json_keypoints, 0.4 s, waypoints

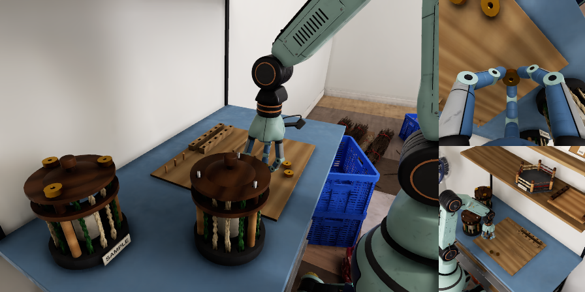R 304 -26 879, 1 0 -100, -20 98 0, 20, tips 0 -18 145, 15 9 146, -16 9 145. Base. Camera 103 558 1258, 44 -77 -47, -87 -50 0
{"arm": {"points": [303.3, -26.3, 998.5, 308.2, -46.2, 878.6, 300.1, -6.5, 878.5], "thumb": [0.0, -18.3, 145.4], "index": [15.5, 8.7, 145.5], "middle": [-16.1, 9.1, 145.2]}, "base": [0.0, 0.0, 0.000]}

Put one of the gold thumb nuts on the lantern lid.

{"arm": {"points": [337.7, 42.7, 1064.3, 346.7, 33.5, 944.3, 329.6, 52.7, 944.3], "thumb": [0.0, -0.1, 135.6], "index": [-7.6, -5.1, 130.6], "middle": [6.9, -4.9, 130.2]}}
